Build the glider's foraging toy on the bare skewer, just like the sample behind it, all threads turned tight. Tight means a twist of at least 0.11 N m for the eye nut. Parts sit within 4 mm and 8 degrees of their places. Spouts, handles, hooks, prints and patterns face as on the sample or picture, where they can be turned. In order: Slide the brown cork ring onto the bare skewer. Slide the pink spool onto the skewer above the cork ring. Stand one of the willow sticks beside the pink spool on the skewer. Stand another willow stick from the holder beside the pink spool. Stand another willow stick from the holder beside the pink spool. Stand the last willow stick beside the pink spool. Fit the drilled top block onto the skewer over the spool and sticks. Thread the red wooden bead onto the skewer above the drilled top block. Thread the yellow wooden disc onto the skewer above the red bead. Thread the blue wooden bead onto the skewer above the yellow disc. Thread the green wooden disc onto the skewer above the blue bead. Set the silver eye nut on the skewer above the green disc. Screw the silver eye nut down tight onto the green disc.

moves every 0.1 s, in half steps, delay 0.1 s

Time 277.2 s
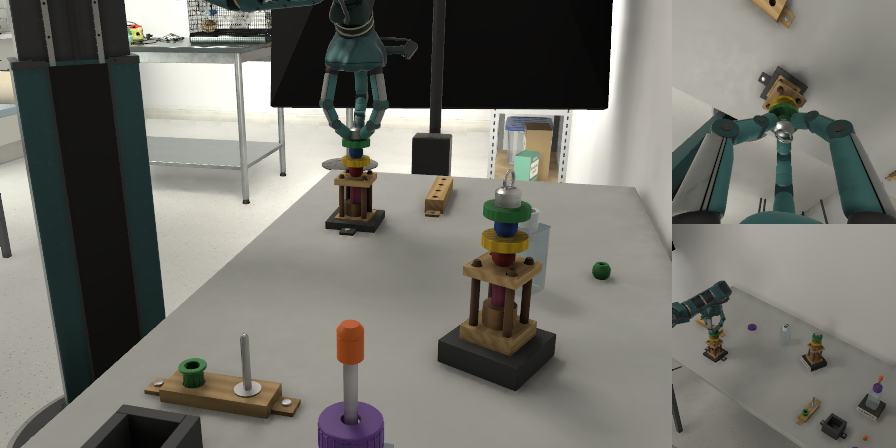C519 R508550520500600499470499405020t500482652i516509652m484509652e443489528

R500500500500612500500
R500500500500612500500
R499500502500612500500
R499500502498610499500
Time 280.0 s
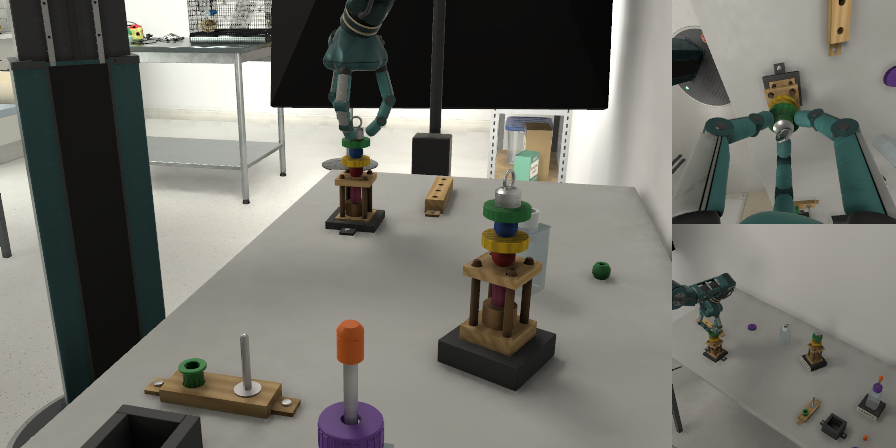C519 R507549520500600500564500423030t500477652i520512652m480512652e457474526

R498500499
hold
hold
R500502500500502500500t500502500i498499500m501499500
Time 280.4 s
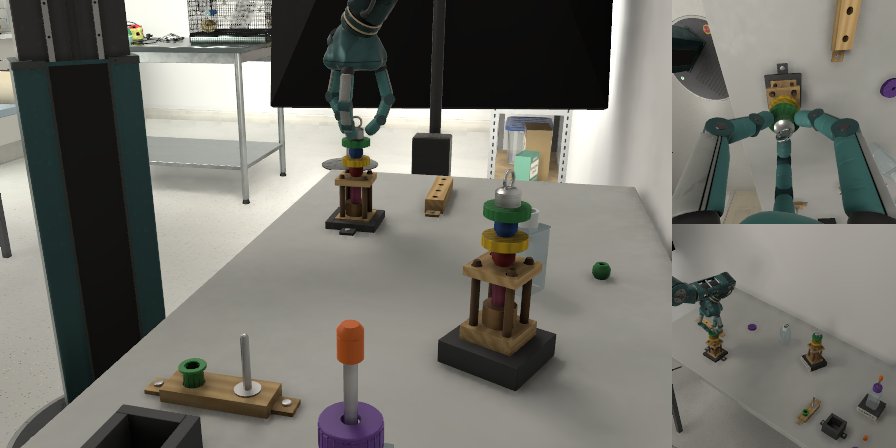C519 R507549520500600500567500425030t500477652i520512652m480512652e459472526

R502502501500504500500t500504500i496498500m503498500
hold
R500498500500506500500t500504500i496497500m503498500
R500498500500512500500t500504500i496497500m499500500
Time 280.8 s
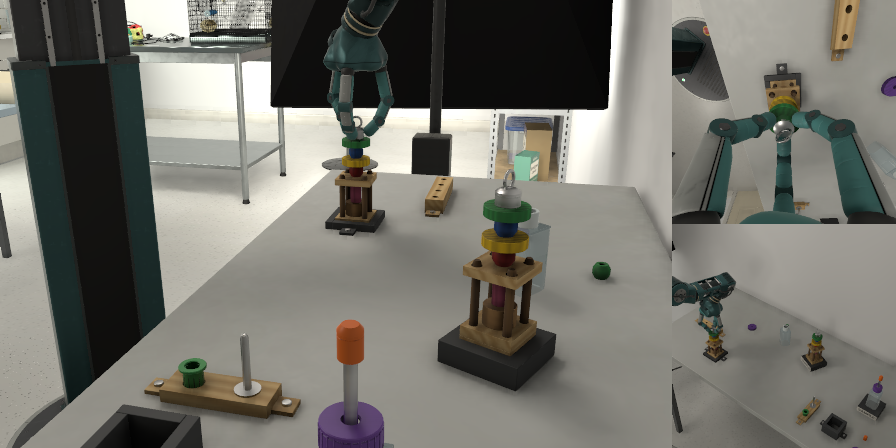C519 R507550520500600500565500424024t500480652i517510653m482510652e459472526

R498500499500524500500t500499500i498499500
R501502498498550499500t500503498i495497497m506497497
R501502498498576499500t500506497i491495495m511493495
R498502499500596500500i493496496m510494496
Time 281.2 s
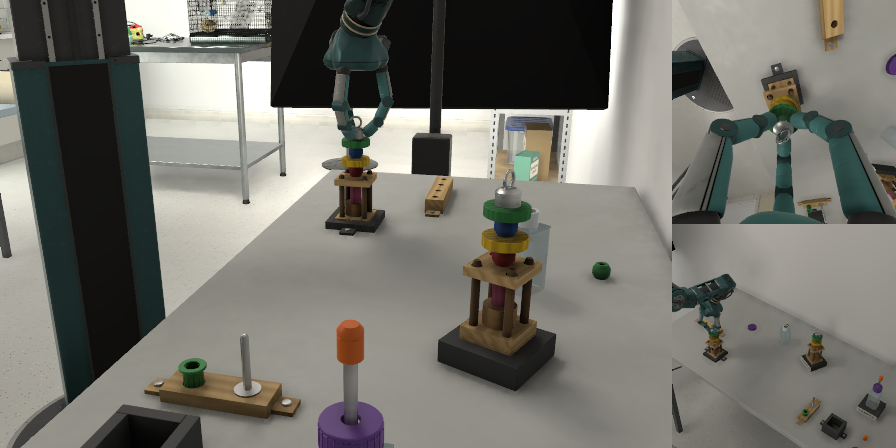C519 R508550520500600499543499410021t500481652i515509652m482510652e456476526

R498500501501606498500t500507497i492496496
R498500501500612500500t500508496i491495495m510494495
R498500501500612500500t500509496i490494494m512493494
R499502502500612500500t500510496i488494494m513492494
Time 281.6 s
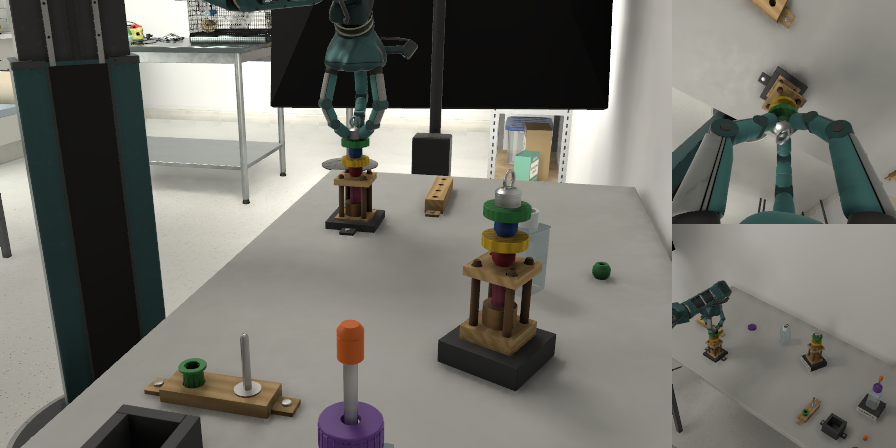C519 R507550520500600499470499405020t500482651i514508652m483510652e443489528

R499502502501612498500
R499500502500612500500
R498500501500612500500
R500502500500608500500
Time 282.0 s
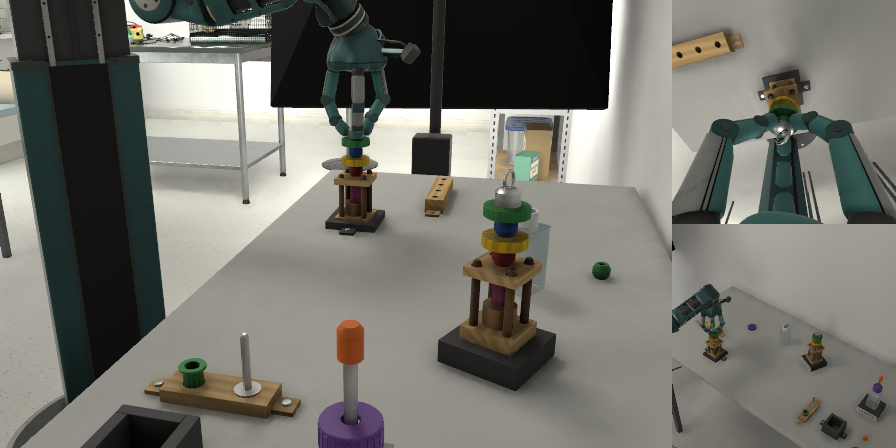C519 R507550520499600500411499455019t500482652i514508652m483510652e431497534

R500502500500600500500
R501500502498566499500
R501500502
Ri489494494m513491493
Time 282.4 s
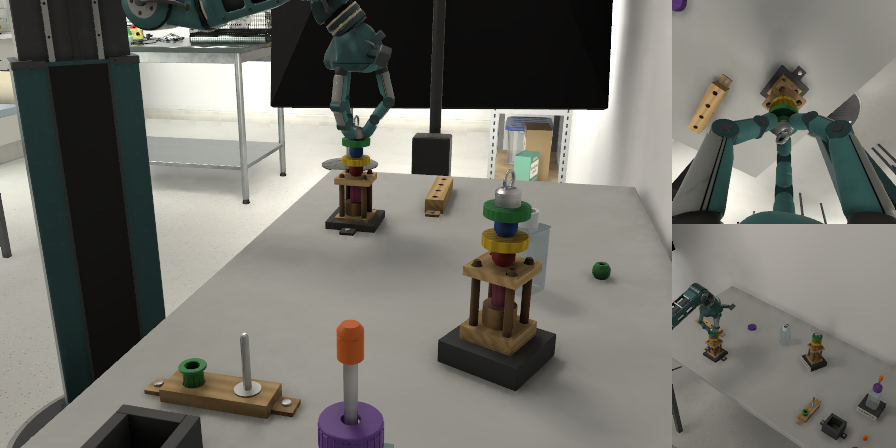C519 R507550520500600500401500511019t500482652i514508652m483510652e427500539

hold
Rm513491493
Rm513491493
Rt500505498i494497497m506495497
R500500500500496500500t500501500i499500500m501500500
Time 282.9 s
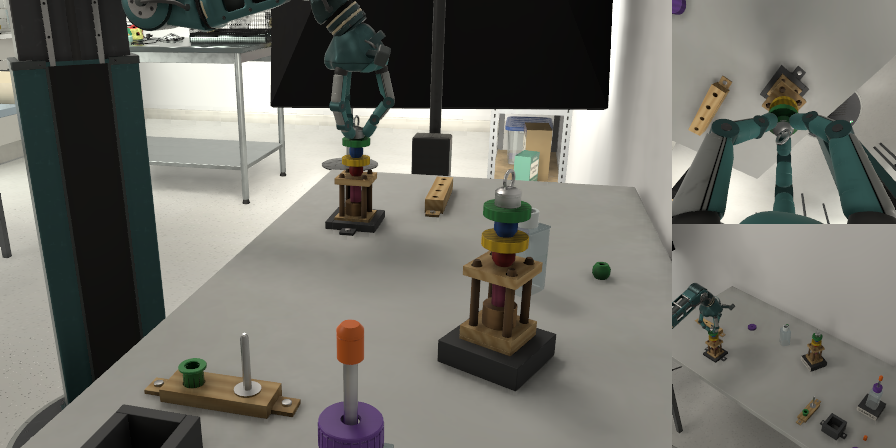C519 R507550520500600499401500511019t500482652i514508652m483510652e427500539

R500500500500482500500t500499500i501500500m499500500
R500500500500458500500t500498500i501501500m499501500
R500500500500434500500t500498500i502501500m498501500
R501500498502414501500
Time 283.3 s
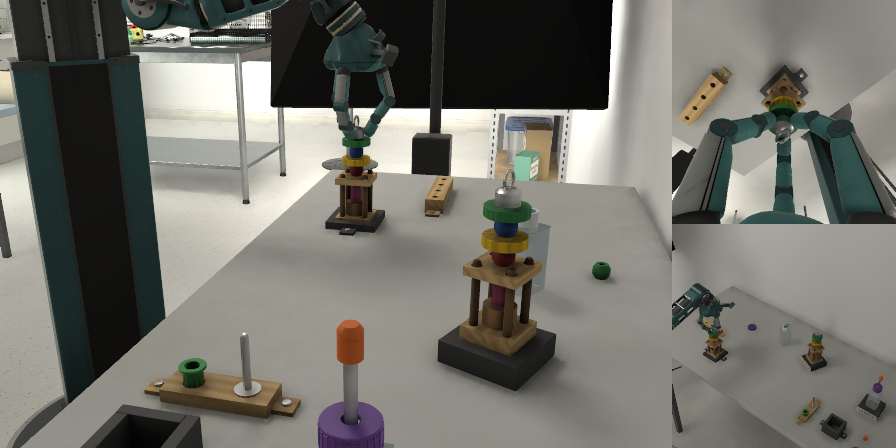C519 R507550520500600499400500491024t500479652i516509652m482511652e427500538

R499500498502404501500t500499500
R501498498500398500500t500499499i500500499m500500499
R500498500501398498500
R502498501501398498500
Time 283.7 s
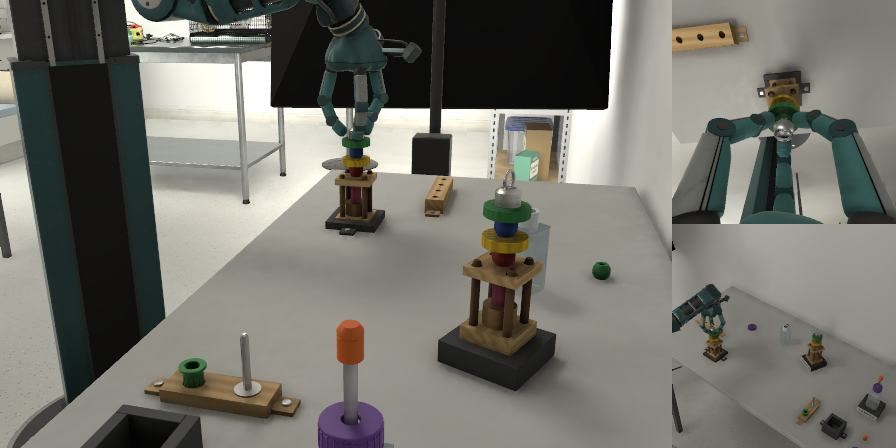C519 R507550520500600499429499430026t500478652i518510652m481511652e432497533

R500500500500398500500
R501500498500398500500
R501500498500398500500
R502498501500400500500
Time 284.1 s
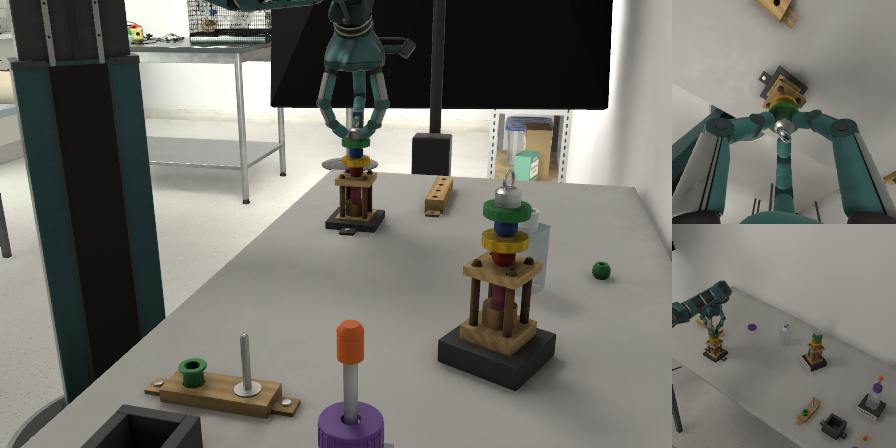C519 R507550520501600499493499400027t500478651i518510651m481511651e443489528

R502498501500400500500
R499498502500400500500
R499498502502424501500t500500501i501501501m500500501
R499500502501460502500i502501501
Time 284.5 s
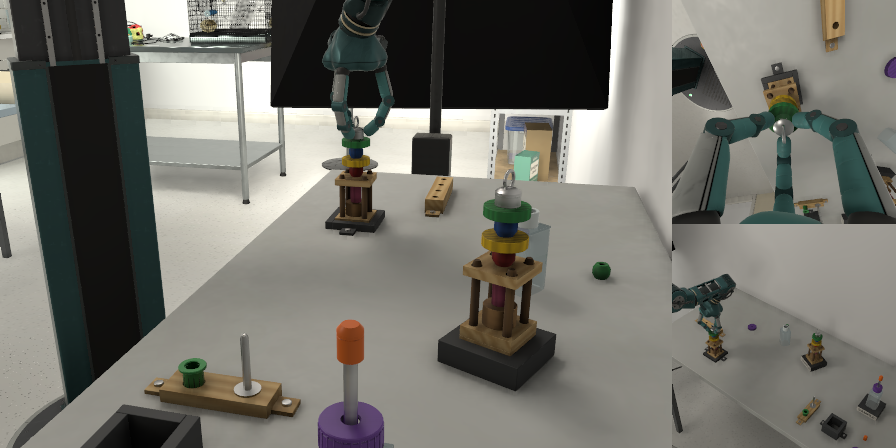C519 R507549520501600500559499419026t500478651i518510651m481511651e455476526

R500500500
Rt500499500
Rm499500500
Rt500505500i496498500m504498500
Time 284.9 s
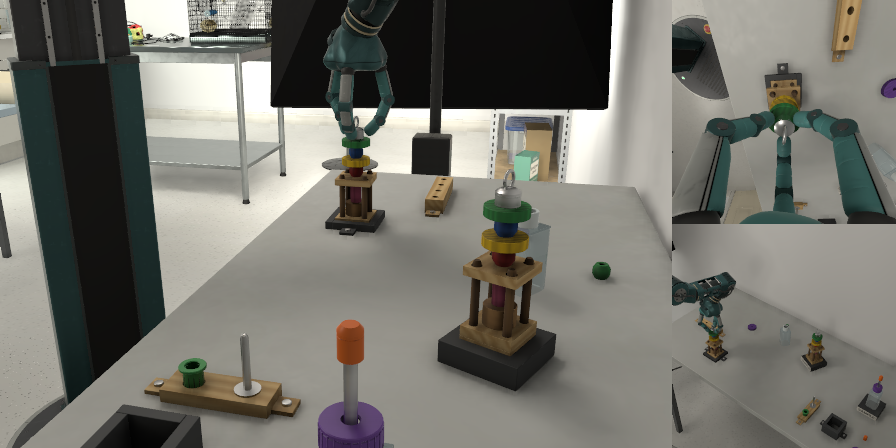C519 R507549520500600501567500425028t500478652i519511652m481511652e459471526

R500500500498502499500t500504500
R500500500498504499500t500505500i496498500m504498500
R500500500500504500500t500501500i499499500m501499500
R500500500500510500500t500504498i494497497m506496497
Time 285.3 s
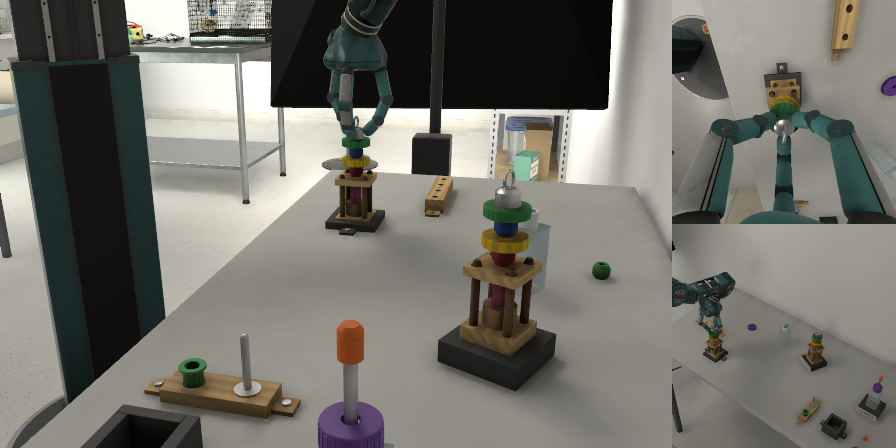C519 R507549520500600500565500424023t500481653i517510653m483510653e459472527

R500500500501518498500t500508496i489494494m511493494
R500502500501536498500t500511495i486492492m514492492
R501502498500562500500
R501500498500586500500
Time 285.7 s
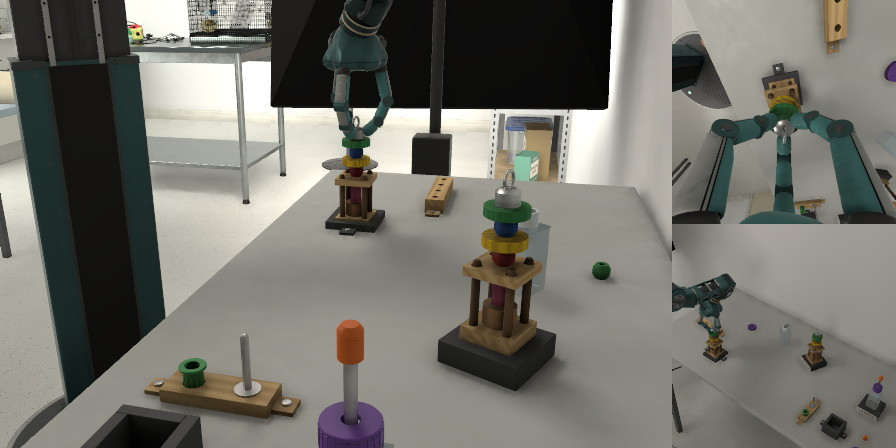C519 R507550520501600500550499413020t500482652i516509652m484509652e456476526

R498502499500602500500i488493494
R498502499500610500500
R498502499500612500500
R498502499500612500500
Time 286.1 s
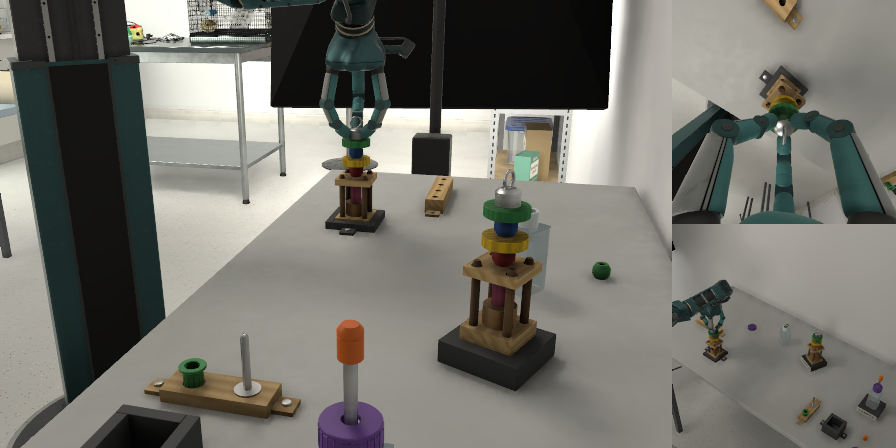C519 R507550520500600499480499402020t500482652i516509652m484509652e445487527

R498502501500612500500
R499502502500612500500
R499502502500612500500
R499502502500612500500
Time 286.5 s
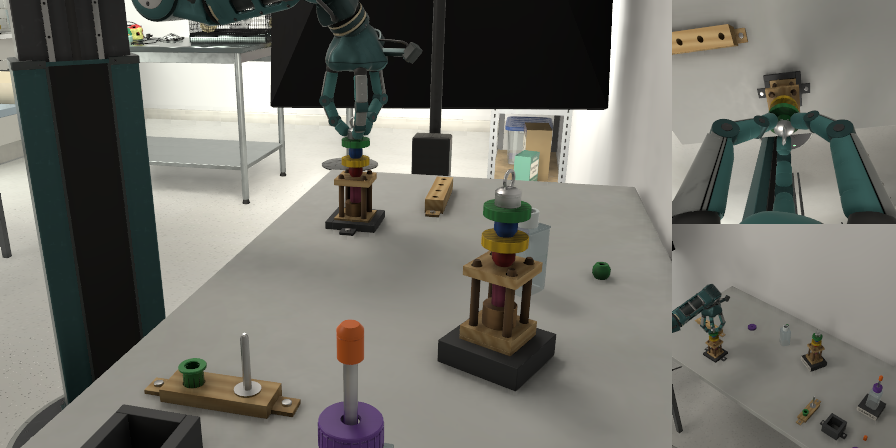C519 R507550520500600499416499446020t500482652i516509652m484509652e432497533

R499502502500610500500
R499502502500584500500
R501502502498544499500
hold
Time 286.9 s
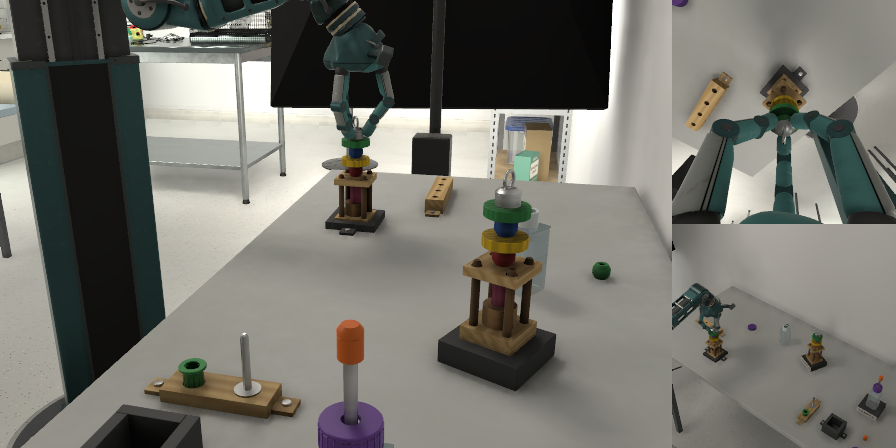C519 R507550520500600500400500509020t500482652i516509652m484509652e427500539

R500502500
hold
R500502500500498500500t500505498i494496497m507496497
R500502500502496501500t500501500i499500500m500500501
R500500500502482501500t500499500i501500500m499500500
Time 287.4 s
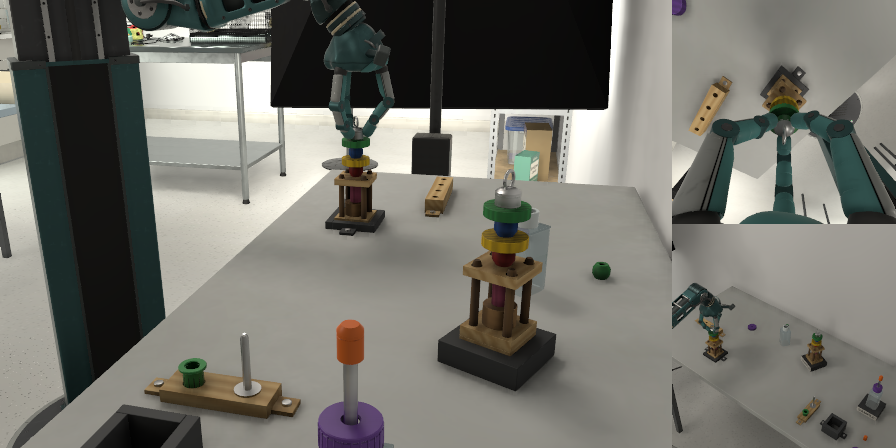C519 R507550520500600499401500511020t500482652i516509652m484509652e427500539

R500500500499458502500t500498500i501501500m499501500
R498502499499434502500t500498499i502501499m498501499
R500500500500414500500
R501498498501402498500t500499500i501501500
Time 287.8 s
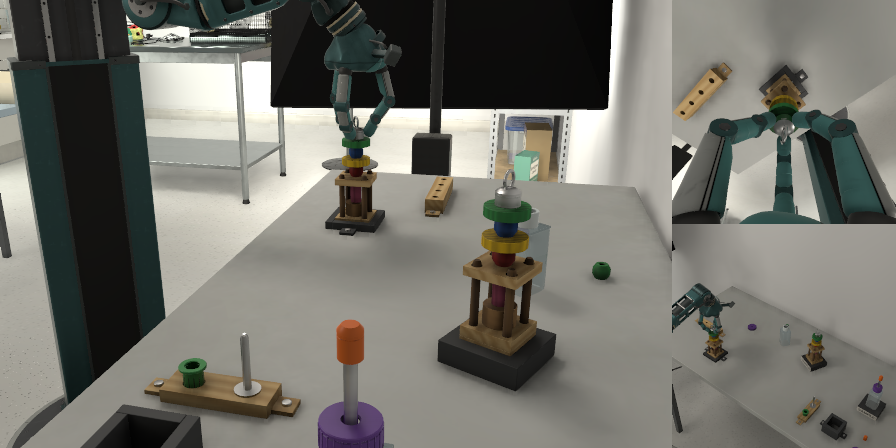C519 R507550520499600499401499484024t500480652i518510652m482510652e428500537

R501498498501398498500
R501498498500398500500t500499500
R502498499500398500500t500499500
R502498501502398501500
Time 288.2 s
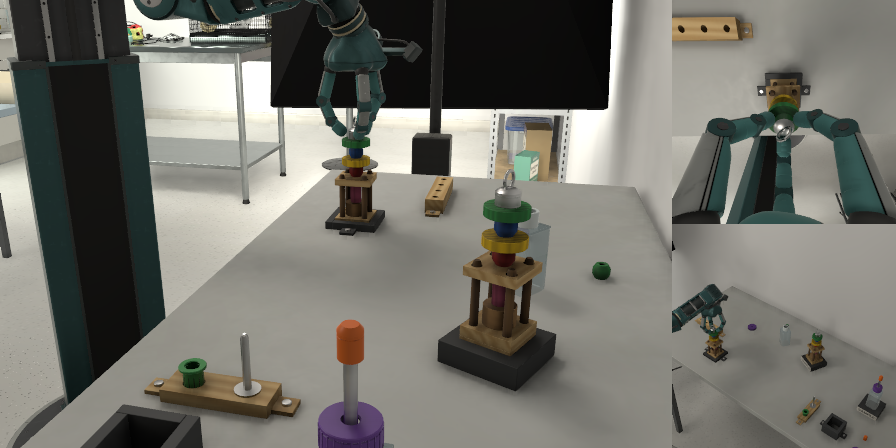C519 R507550520500600499435499424027t500479652i519511652m481511652e434495532

R500500500502400501500t500499501i501500501m499501501
R501500498500400500500
R501500498500398500500
R502498501500398500500
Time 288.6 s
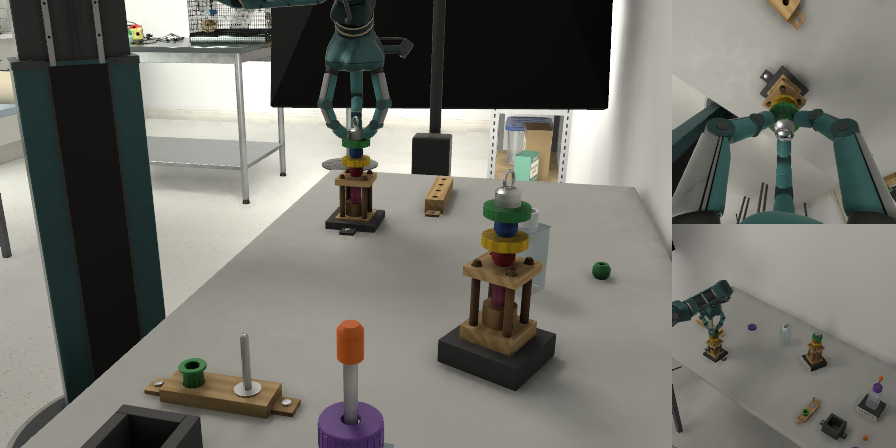C519 R507550520500600499501499400029t500477653i520511653m480511652e446486527

R501498502500402500500
R499498502500424500500
R499498502502460501500
hold
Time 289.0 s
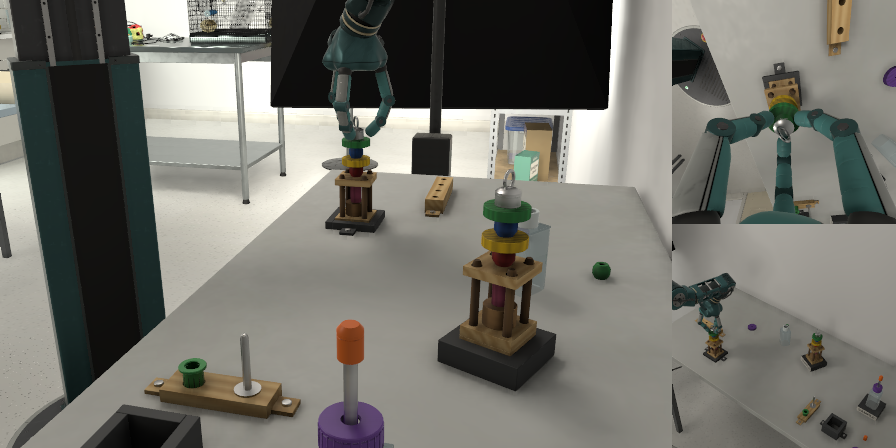C519 R507549520501600500563499422030t500477653i520512653m480512653e458474526

hold
hold
hold
Rt500504500i497498500m503498500
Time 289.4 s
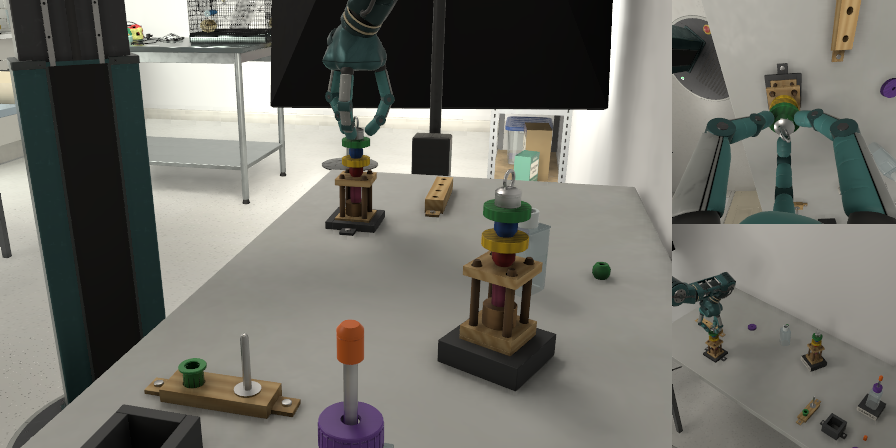C519 R507549520500600501566500425030t500477653i520512653m480512653e459472526

R500502500498504499500t500506500i495497500m505497500
Rt500506500i495497500
R500500500500506500500t500501500i495497500m505497500
R500498500500512500500t500504498i495497498m504498498
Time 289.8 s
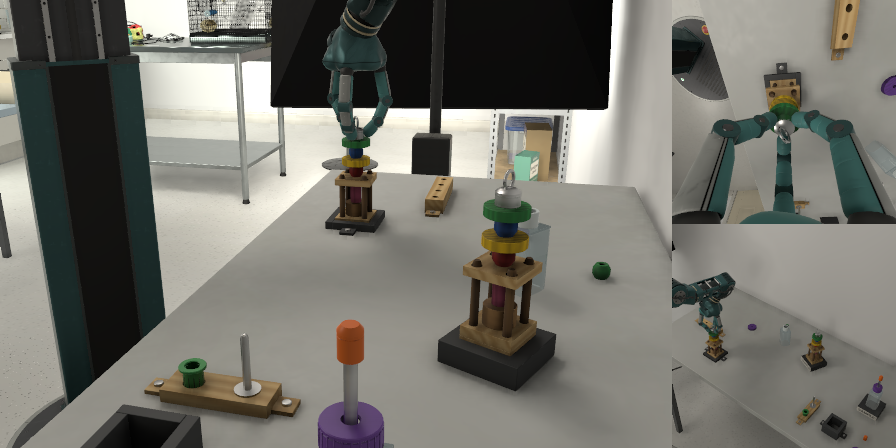C519 R507550520501600500565499424022t500481653i517510654m483510653e458473527

R500500500500524500500t500508496i491495495m509495495
R500502500500550500500t500512494i486492491m514492491
R501500498500576500500m515491492
R499500498500596500500t500511495
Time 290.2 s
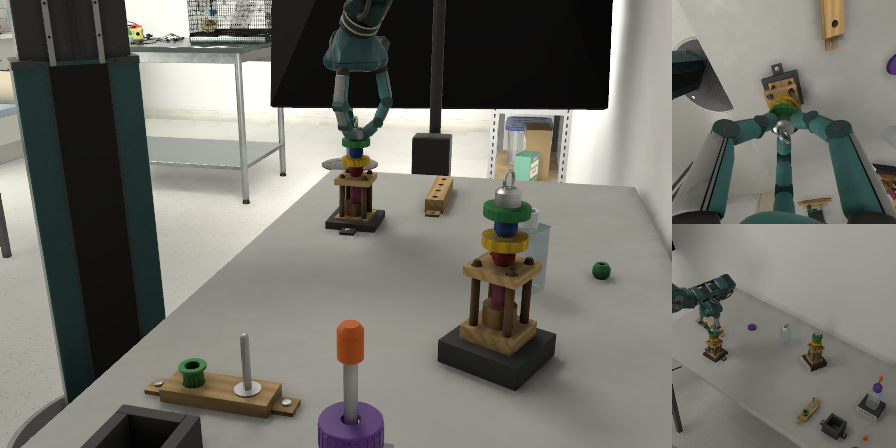C519 R507550520500600500543499410019t500482652i515509652m484509652e455476526

R498500499501606498500m514492493
R498500501501612498500
R498500501500612500500
R499500502500612500500
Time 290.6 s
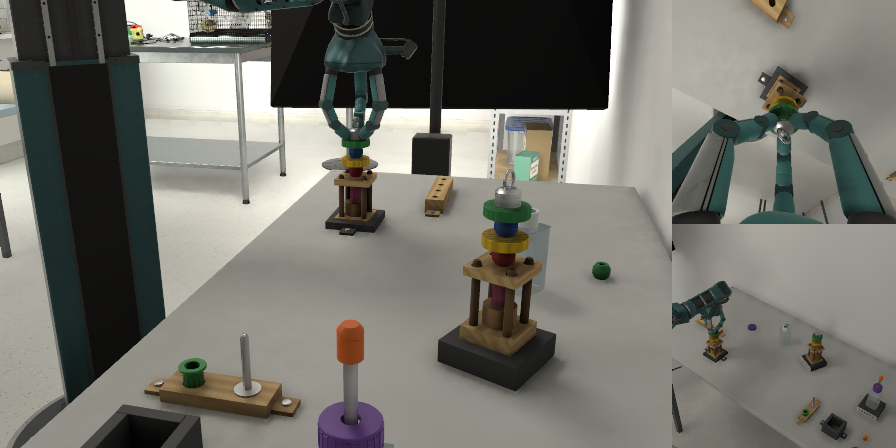C519 R507550520500600499470499405019t500482652i515509652m484509652e442489528

R499500502500612500500
R499500502500612500500
R499500502500612500500
R499500502500610500500
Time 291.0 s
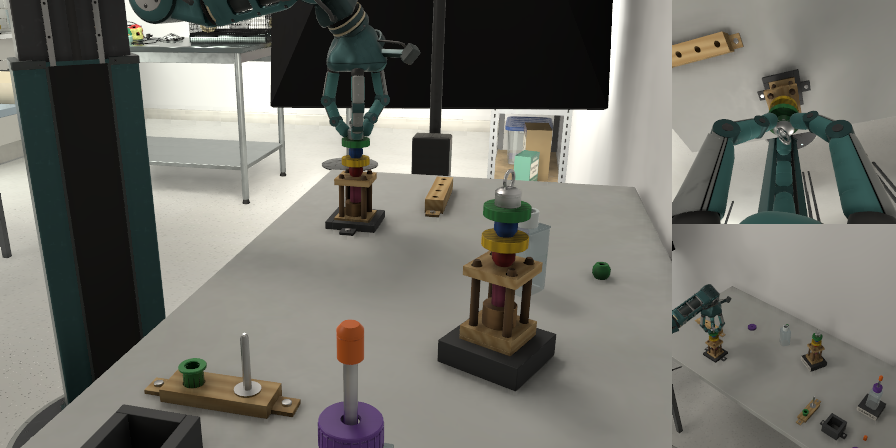C519 R507550520499600499411499455019t500482652i515509652m484509652e431497534

R499500502500600500500
R500500500499564498500
R502500501498526499500
hold
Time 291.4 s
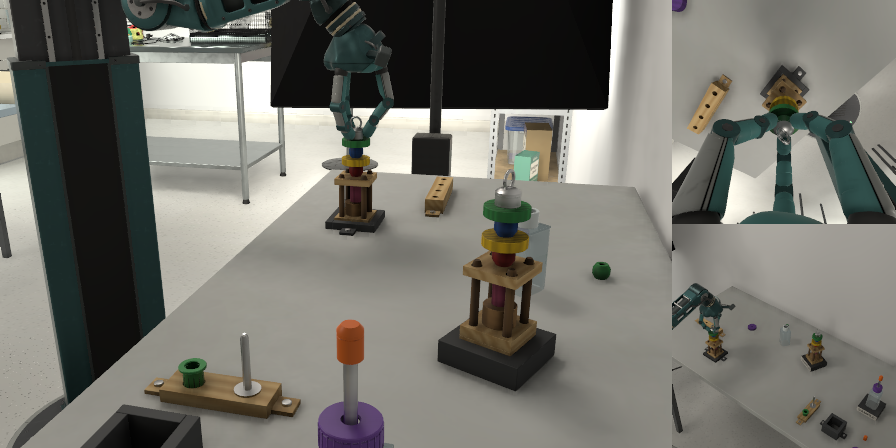C519 R507550520500600499401500510019t500482652i515509652m484509652e427500539

hold
R498500499500496500500t500508496i491495495m510493494
R498500501500490500500t500503499i497498499m504498499
R498498499500470500500t500499500i501500500m499500500
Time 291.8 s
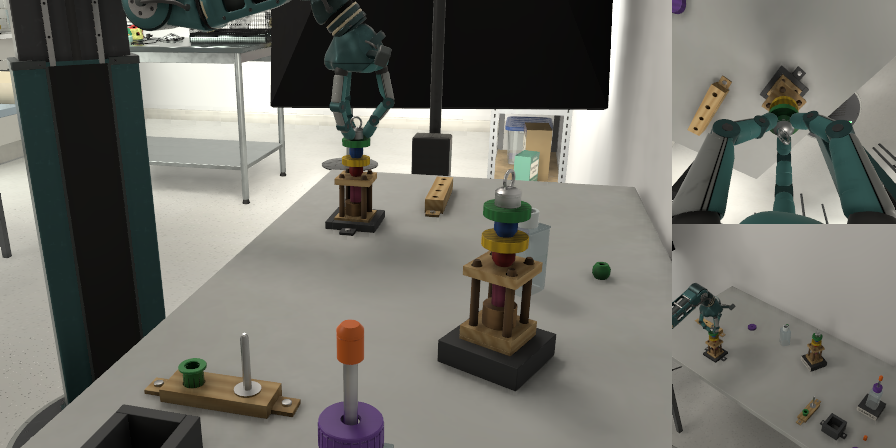C519 R507550520500600499400500509020t500482652i515509652m484509652e427500539

R500498500502448501500t500499500m499501500
R500500500502424501500t500498500i501501500m498501500
R500500500500408500500t500498500i502501500m498501500
R500498500500398500500t500497500i502501500m497501500
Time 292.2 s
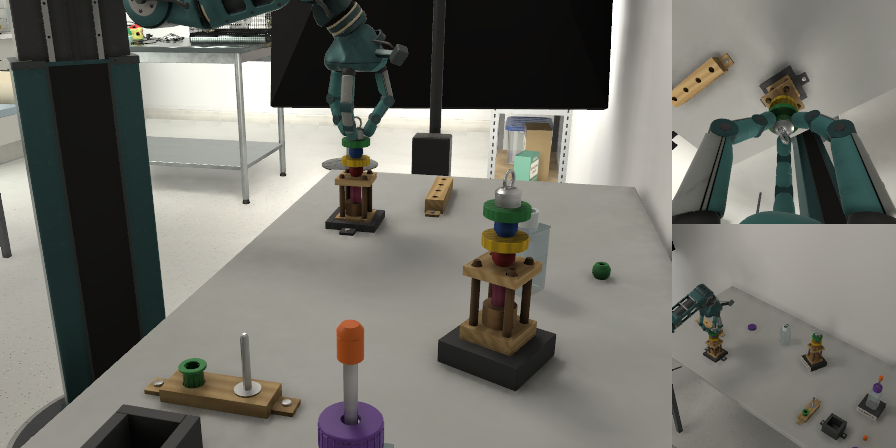C519 R507550520500600499405499469025t500479653i517510653m482510653e428499537

R501498498500396500500i502501499
R502498499501398498500t500499499
R502498499502398499500
R501498498502398501500
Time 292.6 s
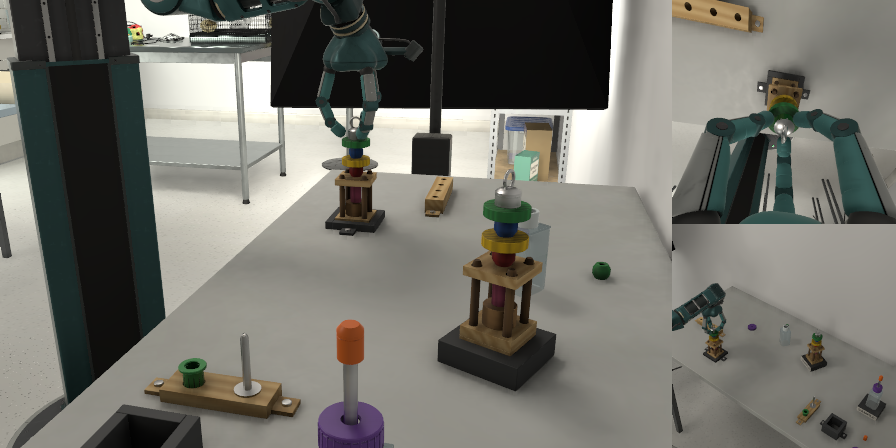C519 R507550520501600499450500414029t500477652i519511652m480512653e436494531

R501500498500398500500i501500501
R500500500500398500500
R502498501500398500500t500499501
R501498502500400500500
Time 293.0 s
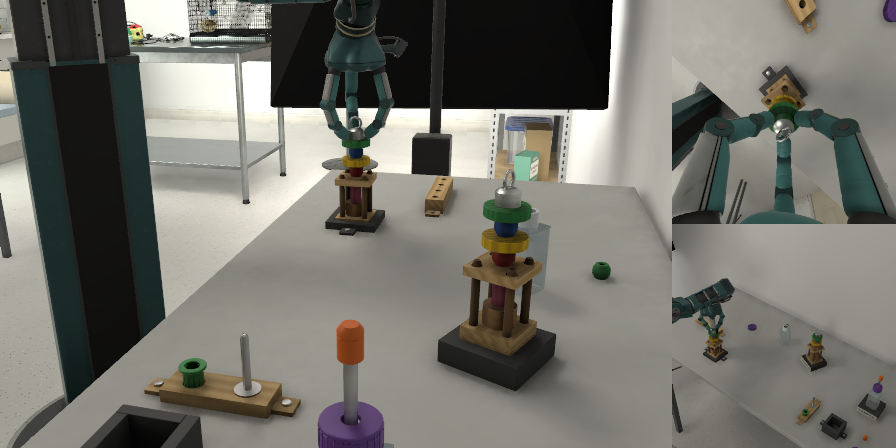C519 R507550519501600500520500402030t500477652i520512653m480512653e448484527

R499500502500410500500
R499500502500442500500
hold
R498500499500496500500
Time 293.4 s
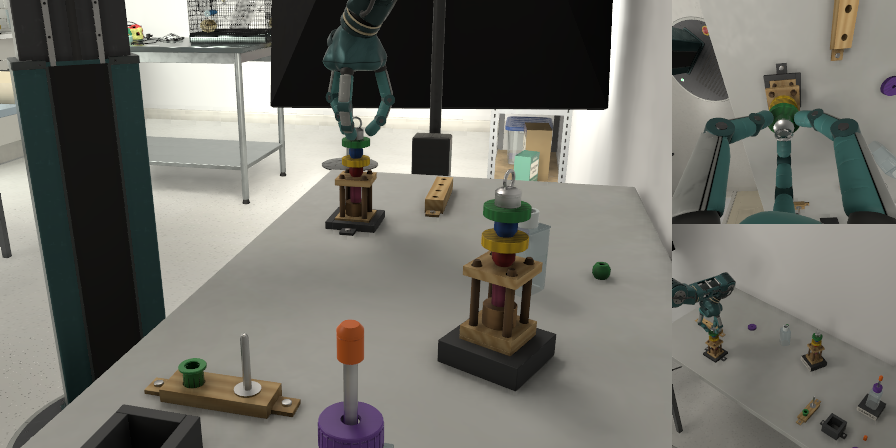C519 R507550520501600500566500425031t500476653i520512653m480512653e458473526

hold
R500500500
hold
hold
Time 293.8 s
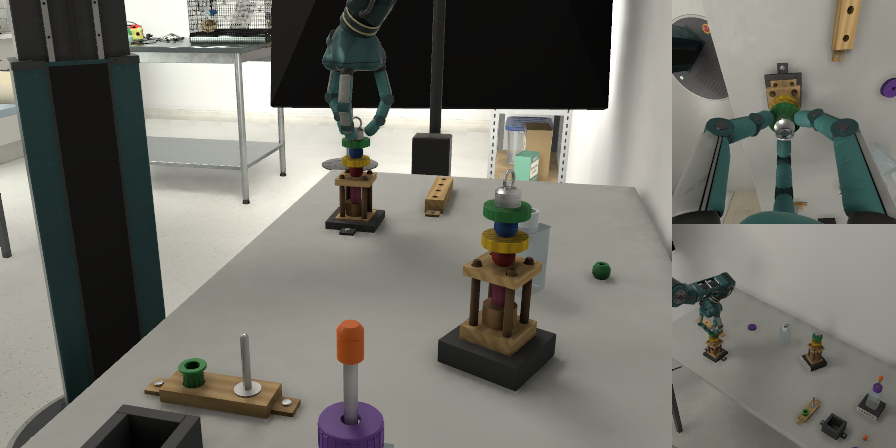C519 R507549520501600500567500425031t500476653i520512653m480512653e459473526

R500500500500502500500t500504500i497498500m503498500
R500500500500504500500t500506500i495497500m505497500
R498500499500504500500t500506500
R500500500500506500500t500506500i495497500m505497500
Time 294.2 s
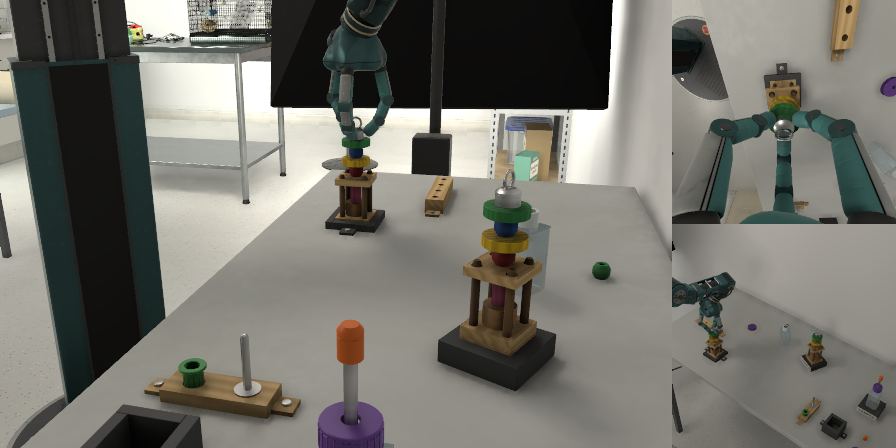C519 R507549520501600500565500424023t500480653i517510653m482510653e459473526

R500500500500512500500t500503498i497498498m504498498
R500500500500524500500t500506496i491495495m509495495
R501502498500550500500t500510494i487492492m514492492
R501500498500576500500t500511495i486492492m515492492
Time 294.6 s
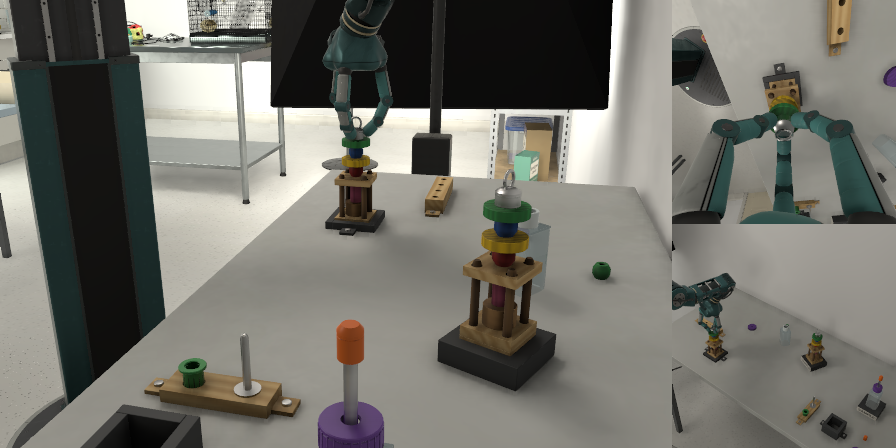C519 R507550520501600500555499416020t500482652i516509652m484510653e457475526

R498500499500596500500
R498500501500606500500
R498500501500610500500
R498502501500612500500
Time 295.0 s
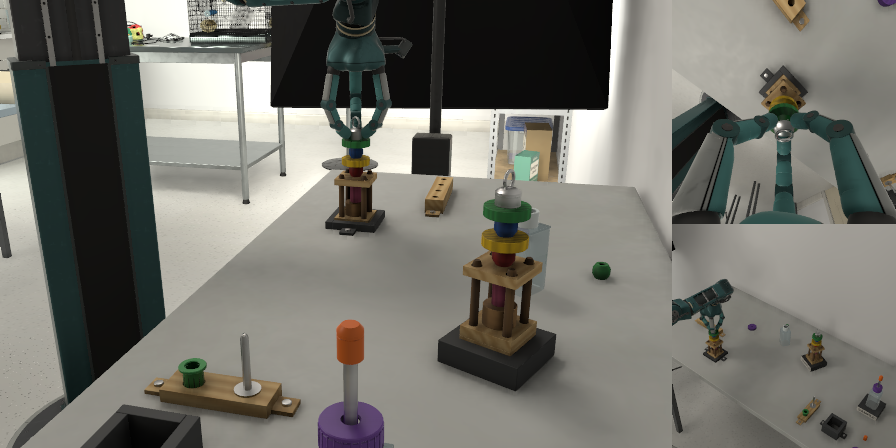C519 R507550520500600499490499401020t500482652i515509652m484509652e446486527

R500502500500612500500
R500500500500612500500
R498500501500612500500
R499500502500612500500
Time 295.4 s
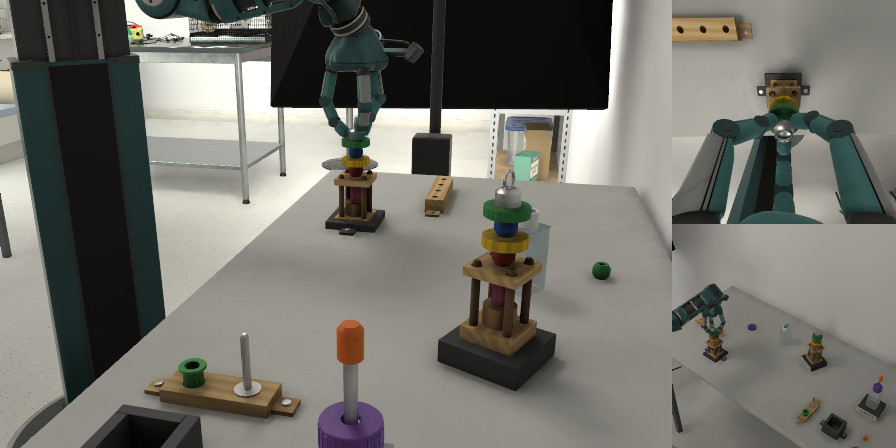C519 R507550519499600499421499438020t500482652i515509652m484509652e434496532

R499500502500610500500
R499500502500602500500
R501500502499564498500
R502500501498526499500
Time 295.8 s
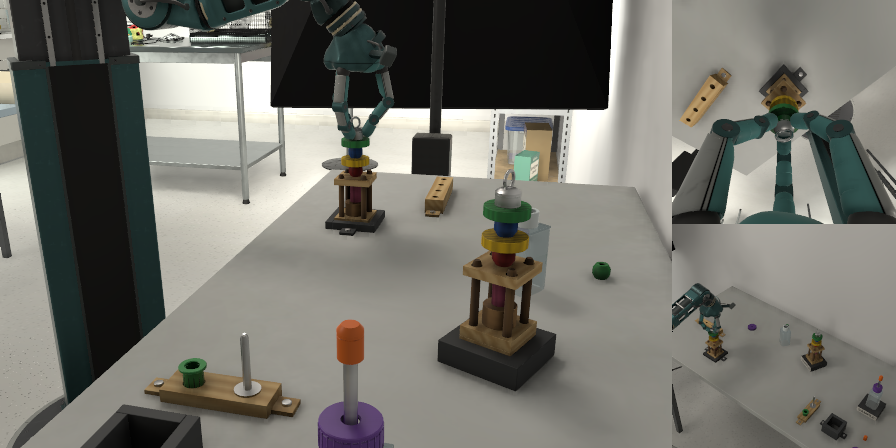C519 R507550520499600500400499506020t500482652i515509652m484509652e427500538

hold
R500500500500500500500
hold
Rt500508497i490494495m511494495
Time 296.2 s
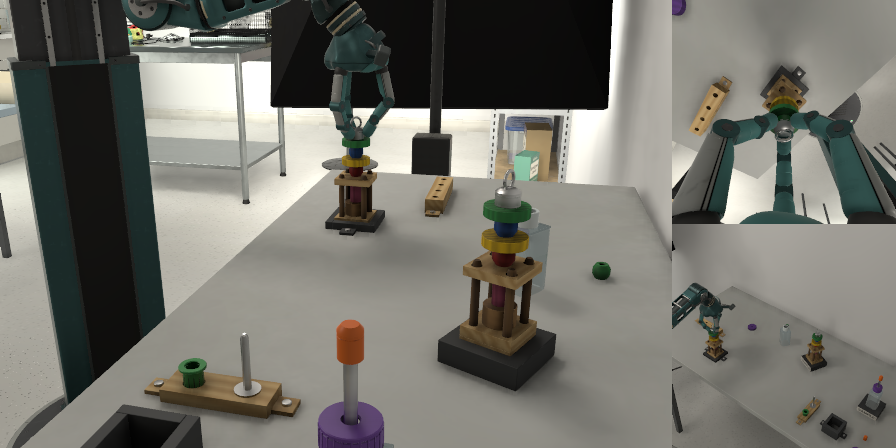C519 R507550520500600499401500511020t500482652i515509652m484509652e427500539

R498500499500498500500t500503499i496498498m504498498
R498500499500492500500t500499500i501500500m499500500
R500500500500472500500t500499500m499501500
R500500500501450502500t500498500i501501500m499501500
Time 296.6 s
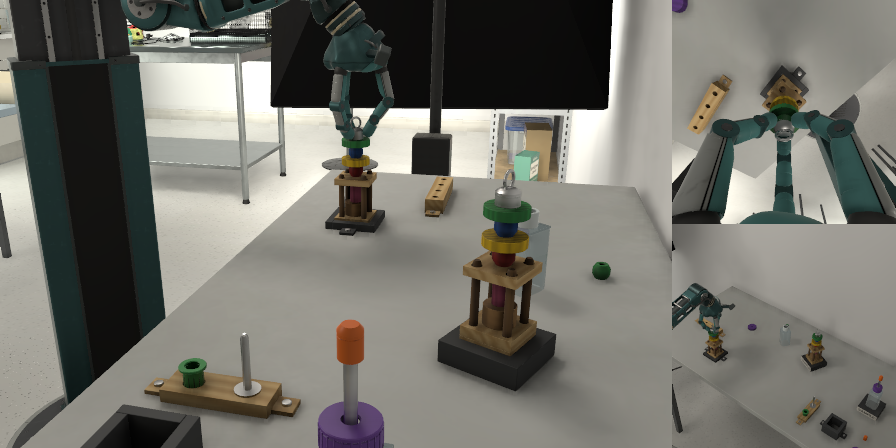C519 R507550520500600499400500507022t500481653i517510652m483510653e427500539

R498500499501428502500t500498500i502501500m498501500
R500500500500412500500t500498500i502501500m498501500
R500498500501404498500t500498499
R501498498501404498500
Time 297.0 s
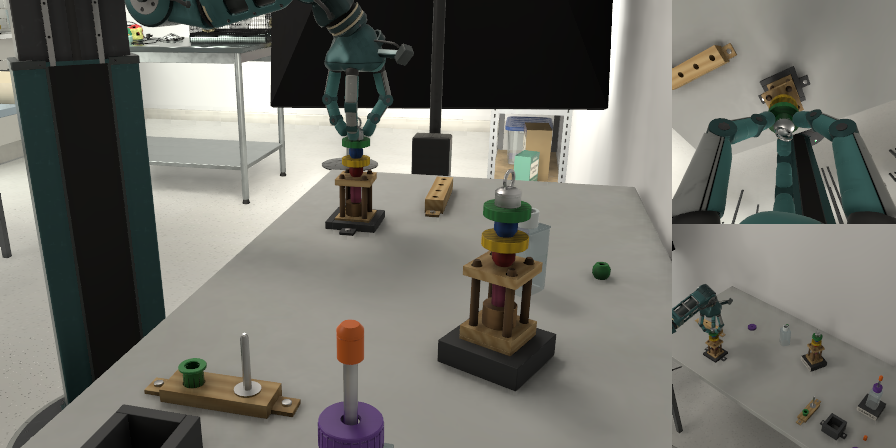C519 R507550520500600499411499455027t500478653i519511652m481511653e429499536

R501498498500404500500t500499500
R501500498500404500500i501501500
R502500499500406500500
R500500500502414501500
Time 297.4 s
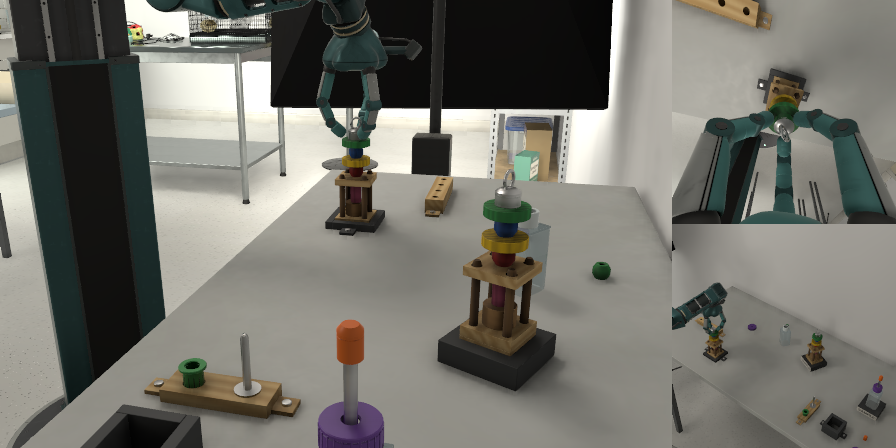C519 R507550520500600499459499409029t500477652i519511652m480511653e437493530

R500498500502446501500
R500498500500478500500
hold
R500500500500500500500
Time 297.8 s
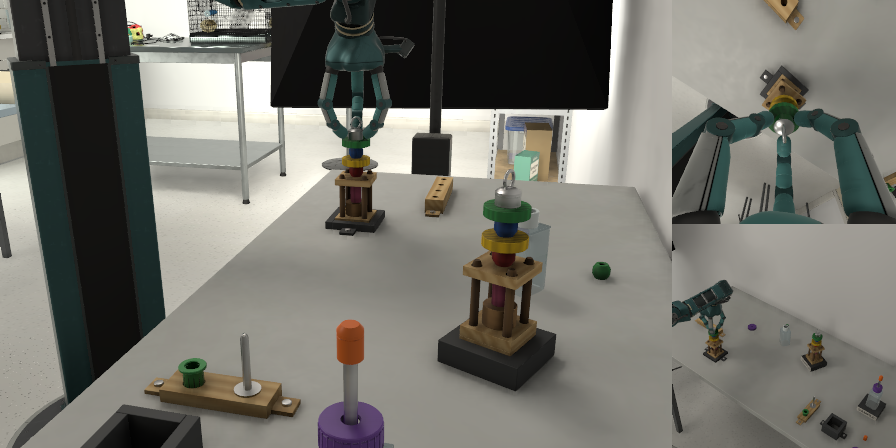C519 R507549520501600500491500400029t500477652i520512652m480511653e444487527

R500500500
Rt500503500i498499500m503498500
R500500500500502500500t500505500i496498500m505497500
R500500500500504500500t500505500i496498500
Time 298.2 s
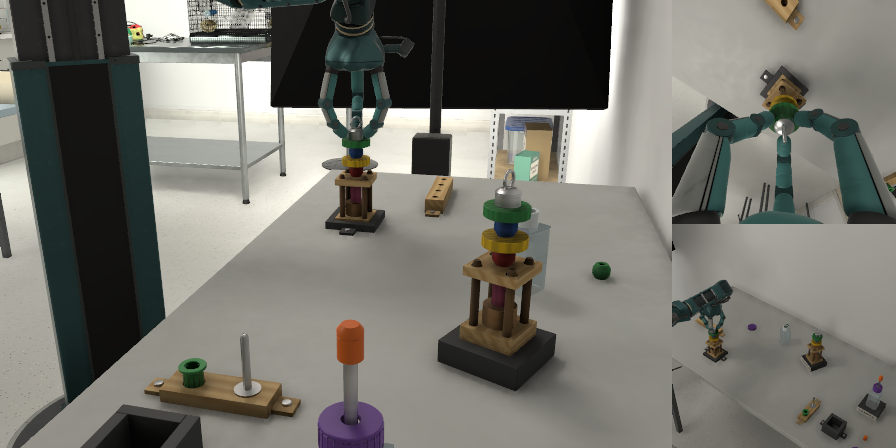C519 R507549520500600500491500400027t500479652i519511652m481511653e444487527

R500500500500506500500t500505500i496497500m505497500
R500500500500506500500t500502499i498499499m504498498
R500500500500512500500t500505497i493496496m509495495
R500500500500524500500t500509495i487493493m514492492
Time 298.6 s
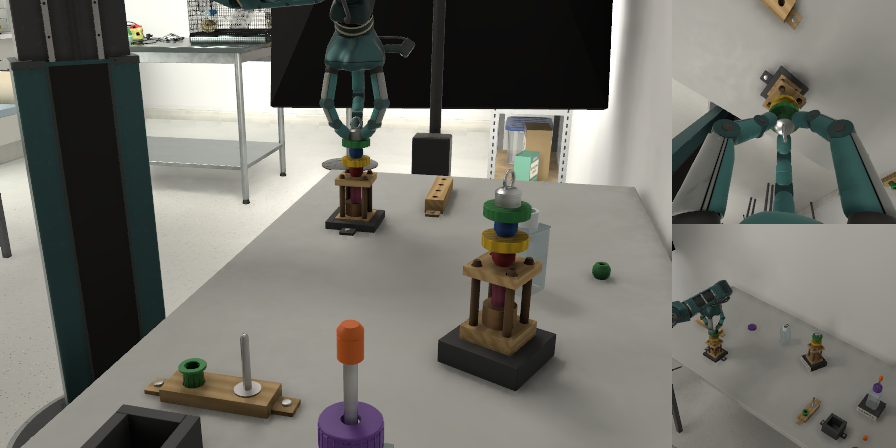C519 R507549520500600500487500401022t500481653i517510653m484509653e444488527

R500500500500548500500t500511495i486492493m514492492
R500500500500574500500
R498502499500594500500t500509496i489494494m511493494
R498502499498604499500t500507497i491495495m509495495
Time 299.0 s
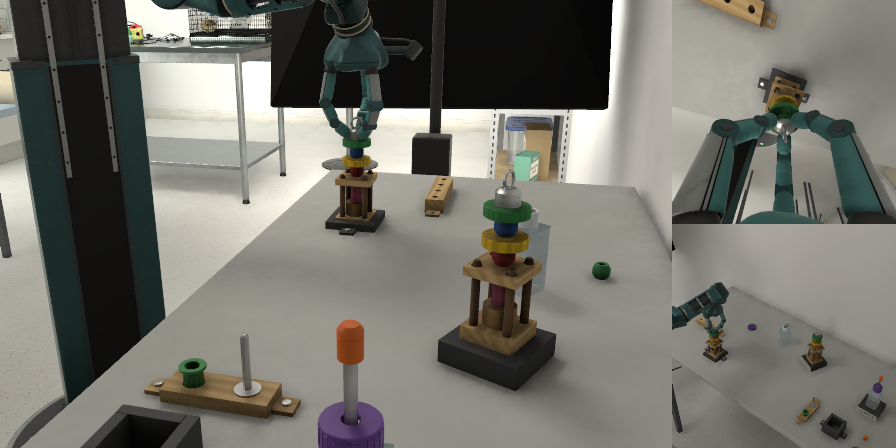C519 R507550520500600500449500414020t500482652i516509652m485509652e439492529

R498502501498610499500m510494495
R499502502500612500500t500509496i489493495m511493494
R501502502500608500500t500510496i488493494m513493494
R502502501500600500500t500510495i487492493m513492493
